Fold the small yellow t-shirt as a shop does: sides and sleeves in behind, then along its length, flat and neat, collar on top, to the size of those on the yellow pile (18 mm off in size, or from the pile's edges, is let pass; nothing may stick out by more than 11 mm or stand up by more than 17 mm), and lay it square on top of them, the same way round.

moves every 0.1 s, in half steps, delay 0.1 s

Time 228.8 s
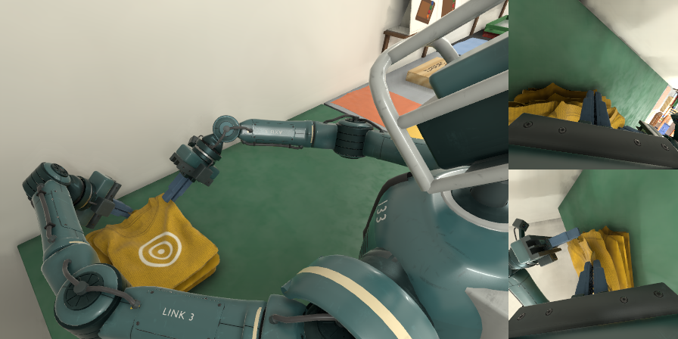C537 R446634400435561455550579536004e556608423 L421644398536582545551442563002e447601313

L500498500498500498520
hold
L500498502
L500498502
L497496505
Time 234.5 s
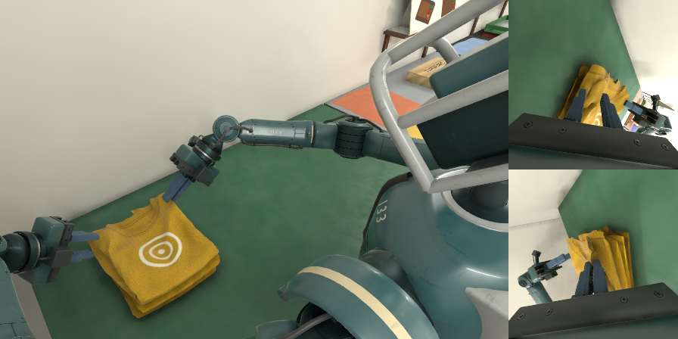C537 R446634400435561455550579536004e556608423 L413639368534568565532427560028e446603279

L505508507
L505508509
L504508510
L503506508
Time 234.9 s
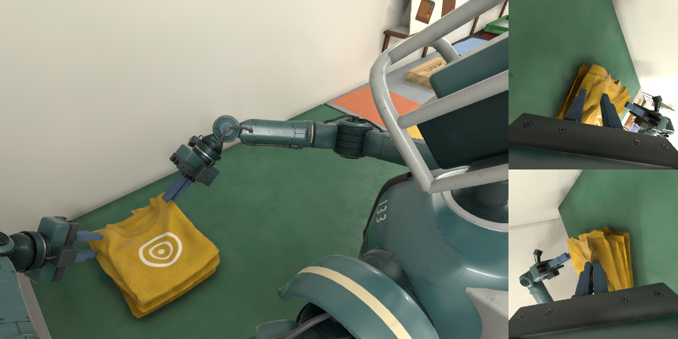C537 R446634400435561455550579536004e556608423 L414641370534568565532427560028e446604280

L503506506
hold
hold
L500500502
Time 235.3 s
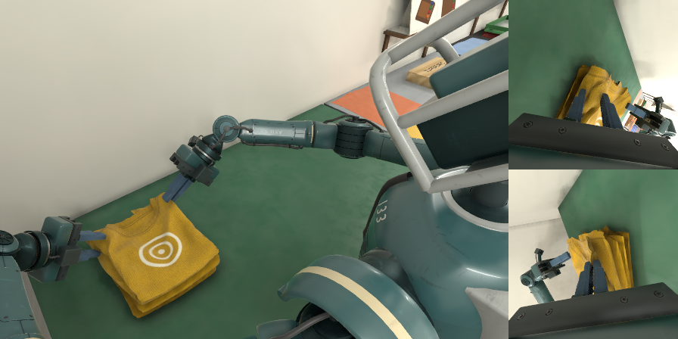C537 R446634400435561455550579536004e556608423 L414642371534568565532427560028e446604280

hold
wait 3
L500502502
L503502504
L503504504
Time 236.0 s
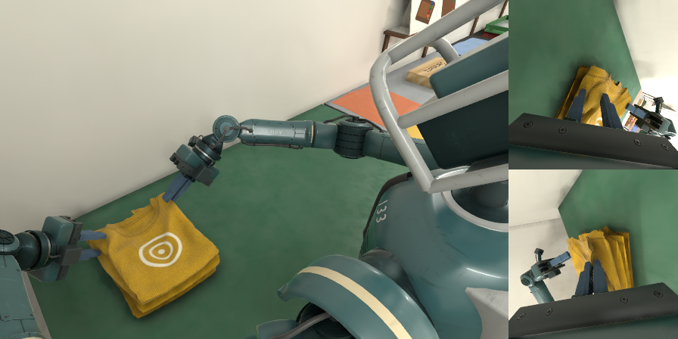C537 R446634400435561455550579536004e556608423 L415642372534568565532427560028e446604280

L503504504
L503504504
L500500500
hold
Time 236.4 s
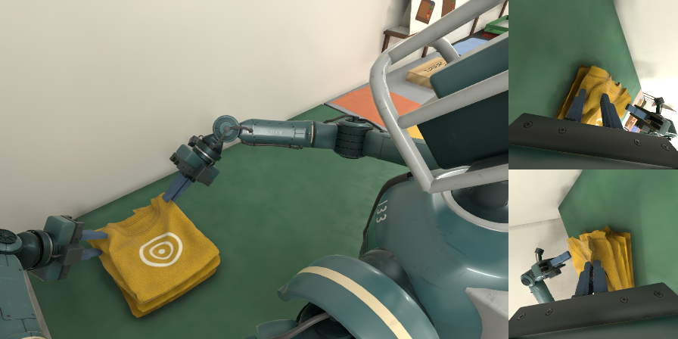C537 R446634400435561455550579536004e556608423 L415642372534568565532427560028e446604281

L498500498
hold
hold
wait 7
L500500500498502500500
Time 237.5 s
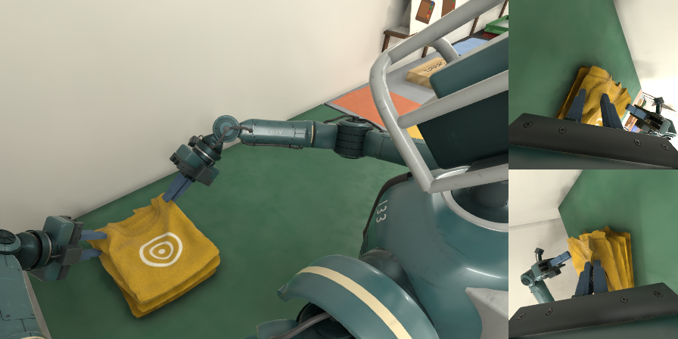C537 R446634400435561455550579536004e556608423 L415642372534568565532427560028e446604281

L500500500496504503500
L500500502491504505500
L502500502487504508500
L502500502483506511500
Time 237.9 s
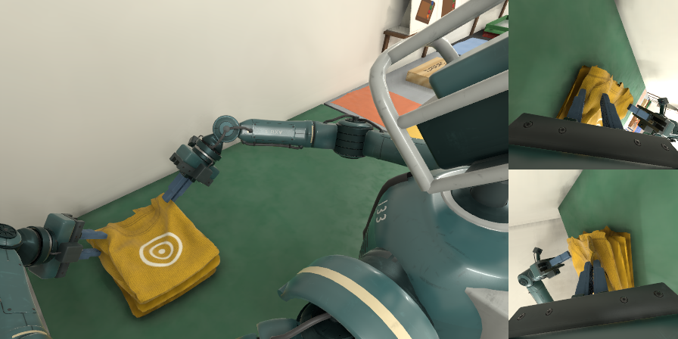C537 R446634400435561455550579536004e556608423 L415642372534573559536432564028e446603283

L500502500479506511500
L500502500478506512500
L502502502476508514500
L502504502476508516500
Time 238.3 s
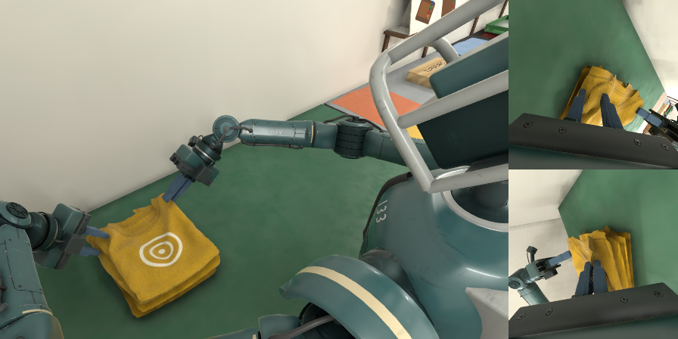C537 R446634400435561455550579536004e556608423 L415642372529584545545446571028e445601288

L500506500476508516500
L500506500478508516500
L500506500482508513500
L502506500483506511500
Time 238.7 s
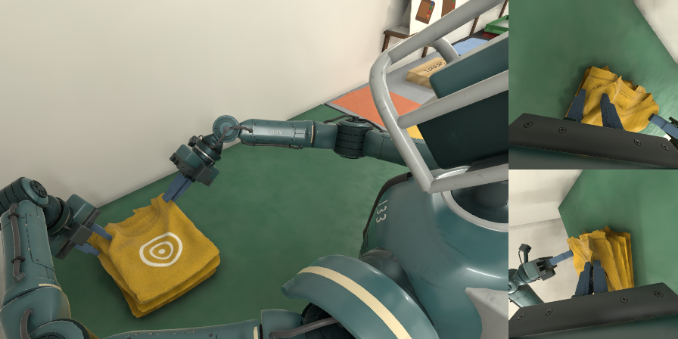C537 R446634400435561455550579536004e556608423 L415644372521594528555465576028e444598293

L500504500487504510500
L500502500491502507500
L500502500494502503500
hold
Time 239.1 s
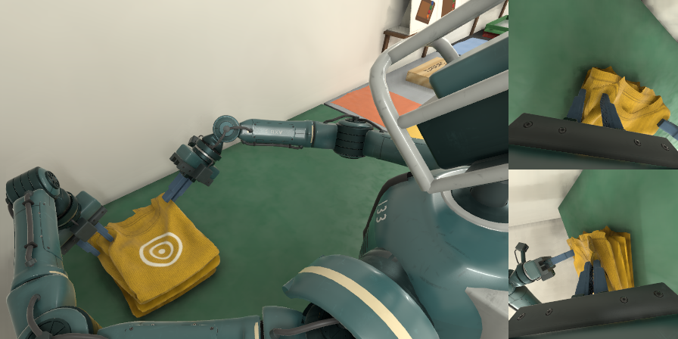C537 R446634400435561455550579536004e556608423 L415644372517596522558472576028e444597296

hold
hold
L500498498500500502493
L500496498500498502500
hold
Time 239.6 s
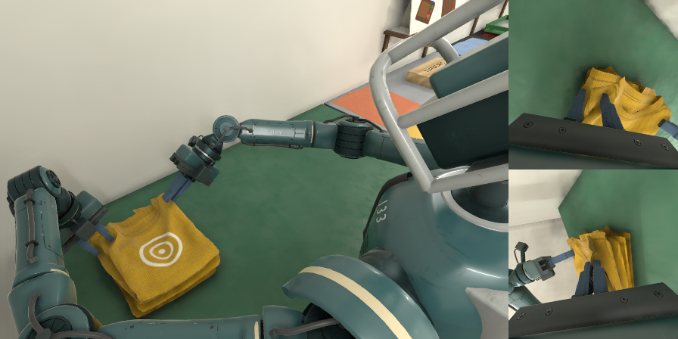C537 R446634400435561455550579536004e556608423 L415644372517596522558472576023e444597295

L497498496500500500493
L497500496
L497502496500500500495
hold
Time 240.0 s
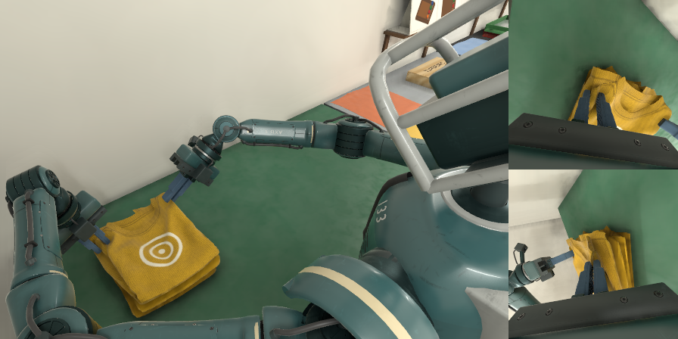C537 R446634400435561455550579536004e556608423 L415644371516596522558472577009e444597295

L500500498500500500497
L500500500
L500500500500500500497
hold
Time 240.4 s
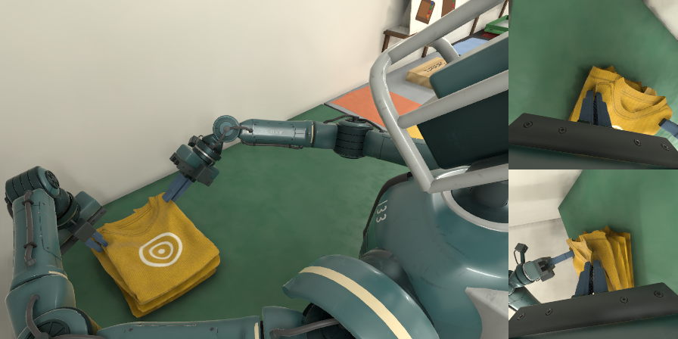C537 R446634400435561455550579536004e556608423 L414644371516596522558472577003e444597295

hold
L500498500502500498500
L500496500504500497500
L498492500507500495500
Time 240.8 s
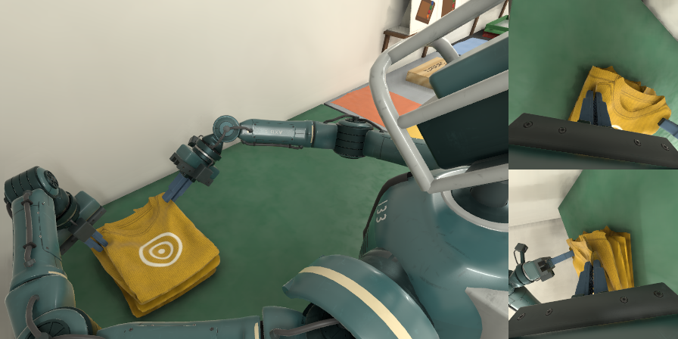C537 R446634400435561455550579536004e556608423 L415643371518595524558470576003e444597295

L498488500511500492500
L498486498515498490500
L500484500516498487500
L500486500514498488500e502498486
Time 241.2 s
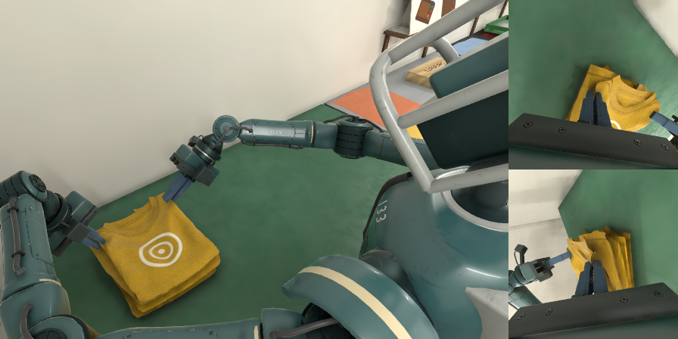C537 R446634400435561455550579536004e556608423 L414640371524591533555460573003e444598292

L500488500515498490500
L500490500511498492500
L500496500507500495500
L500498500
